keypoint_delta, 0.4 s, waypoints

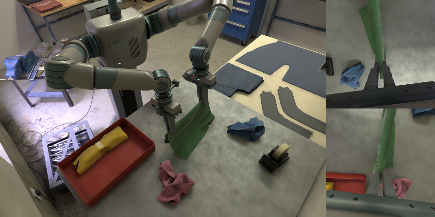R -3 742 559, 12 98 -12, 70 -18 -70, 12. L 159 742 719, 13 98 -12, -70 17 70, 13. Base. Camera 887, -4 73 68, 100 5 0

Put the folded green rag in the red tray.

R448508551480500521474509526 L447508553482498518476507524 B500500500
